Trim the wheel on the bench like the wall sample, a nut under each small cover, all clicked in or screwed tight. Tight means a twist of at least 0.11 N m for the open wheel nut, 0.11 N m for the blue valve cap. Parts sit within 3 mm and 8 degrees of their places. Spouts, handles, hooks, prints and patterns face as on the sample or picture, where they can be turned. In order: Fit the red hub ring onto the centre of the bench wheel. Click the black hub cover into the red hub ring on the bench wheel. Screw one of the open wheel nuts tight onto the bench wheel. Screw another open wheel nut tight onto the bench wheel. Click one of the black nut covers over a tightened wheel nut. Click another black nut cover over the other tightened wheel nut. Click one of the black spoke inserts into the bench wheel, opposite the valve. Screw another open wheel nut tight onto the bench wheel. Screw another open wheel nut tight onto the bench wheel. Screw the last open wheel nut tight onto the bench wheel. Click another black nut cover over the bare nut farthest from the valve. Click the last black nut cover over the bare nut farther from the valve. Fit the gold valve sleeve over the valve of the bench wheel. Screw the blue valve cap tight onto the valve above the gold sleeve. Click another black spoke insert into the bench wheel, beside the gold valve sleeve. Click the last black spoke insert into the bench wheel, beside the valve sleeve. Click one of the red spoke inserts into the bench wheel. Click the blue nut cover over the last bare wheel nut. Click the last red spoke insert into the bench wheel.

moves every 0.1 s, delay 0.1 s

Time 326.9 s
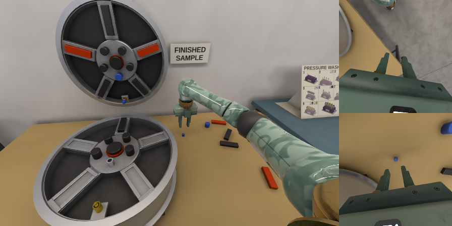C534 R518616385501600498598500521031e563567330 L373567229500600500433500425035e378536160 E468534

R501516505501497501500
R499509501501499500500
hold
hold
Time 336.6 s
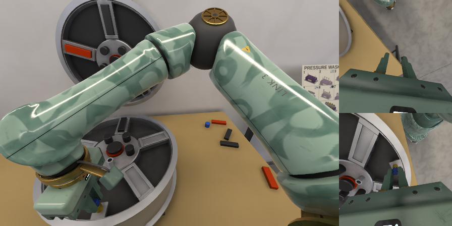C534 R456586281501600499480499402014e515503313 L373567229500600500433500425035e378536160 E468534

R501499500501552500500
R501499500501552499500
R501499500500553499500e498488488
R501499500501553500500e500497497
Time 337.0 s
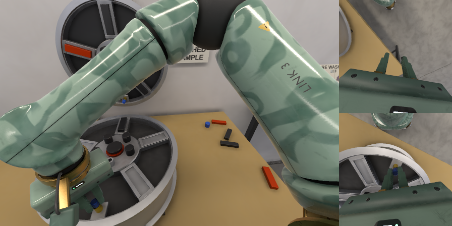C534 R456586281501600499415500447014e514496306 L373567229500600500433500425035e378536160 E468534

R501499500501549500510e500498498
R501499500500530500500
R501499500500510500500
hold
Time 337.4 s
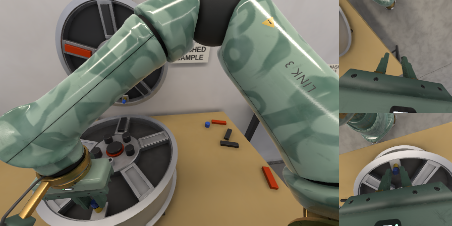C534 R456586281501600499400501491024e514495305 L373567229500600500433500425035e378536160 E468534

hold
hold
R500500499500477500500
R500500499500455500500
R500500500500449500500
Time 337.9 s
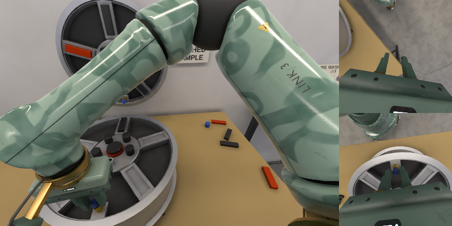C534 R456586281501600499409501458024e514499309 L373567229500600500433500425035e378536160 E468534

R501500500500448500500
R500499500500447500500
R500500500500448500500
R500500500500448500500
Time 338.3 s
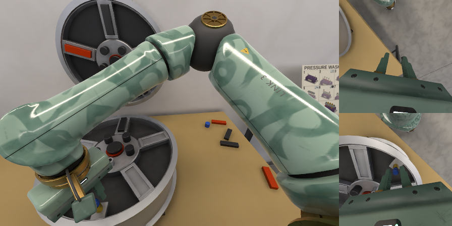C534 R456586281501600500467500406024e515510317 L373567229500600500433500425035e378536160 E468534

R501500500500448500500
R501500499500448499500
R500500499500448499500
R500500500500448500500
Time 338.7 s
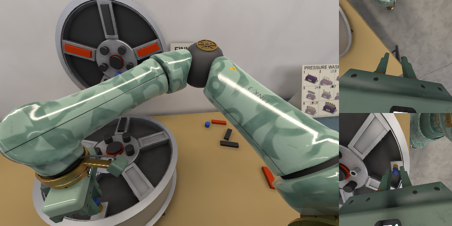C534 R456586281501600500545499411024e514520321 L373567229500600500433500425035e378536160 E468534

R500500500500448500500
R501500499500448500500
R500500499500448500500
R500500500500448500500e497526503
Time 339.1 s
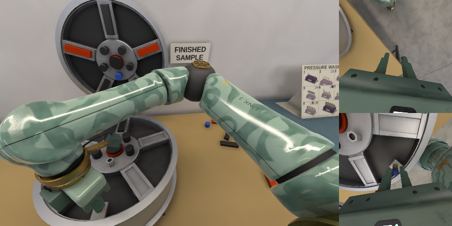C534 R456586281501600500596499471024e514530324 L373567229500600500433500425035e378536160 E468534

R501500500500448500500
R501500500500448500500
R500500499500448500500
R500500499500448500500e495525498
